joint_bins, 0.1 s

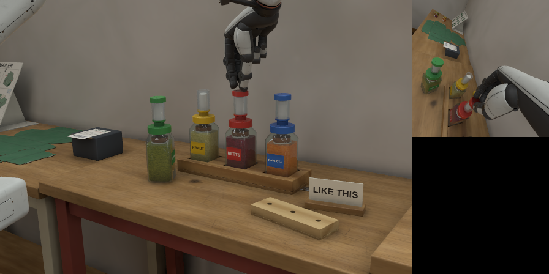R joints 55 43 55 11 100 -127, 567 -457 246, 8 4 -100, 82 57 9, 9, tips 22 51 177, 34 81 179, 9 82 178, -14 57 94, -30 56 85. Torso joints 517. Base. Camera -568 -695 393, 93 27 -24, 27 -96 -3

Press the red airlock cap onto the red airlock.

128 128 128 128 128 128 0 128 130 128 128 126 128 128 126 128 128 128 128 128 128 128 128 128 128 128
